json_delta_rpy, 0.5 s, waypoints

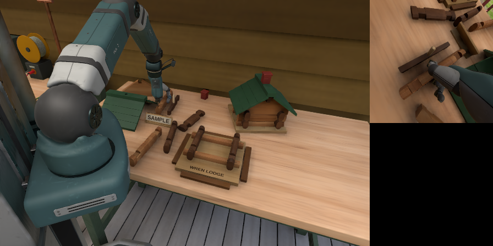R 382 549 829, 21 57 -80, -27 -75 -60, 0, tips 57 89 70, 23 53 78, 6 33 82. Base. Camera 132 -428 1375, 30 76 -57, 93 -35 2

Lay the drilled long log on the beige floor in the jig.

{"arm": {"position": {"x": -0.7, "y": -1.9, "z": 10.0}, "rotation": {"roll": 0.0, "pitch": 0.1, "yaw": 0.0}, "thumb": {"thumb_x": -15.6, "thumb_y": 4.3, "thumb_z": -3.9}, "index": {"index_x": -0.1, "index_y": -0.1, "index_z": -0.3}, "middle": {"middle_x": 0.0, "middle_y": -0.1, "middle_z": 0.0}}}
